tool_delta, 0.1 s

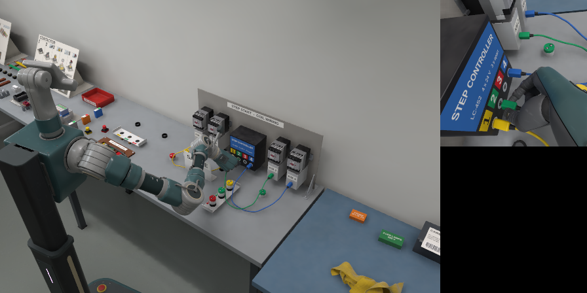R 50 1179 1438, 30 68 67, 75 26 -61, 1, tips 16 36 123, 16 59 125, 7 45 62, -10 43 55, -22 42 50. Base. Camera 1255, -1 61 80, 100 2 0

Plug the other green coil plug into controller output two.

R503500504501501500499t503529487i506471485m500500500r500500500l500500500 B500500500
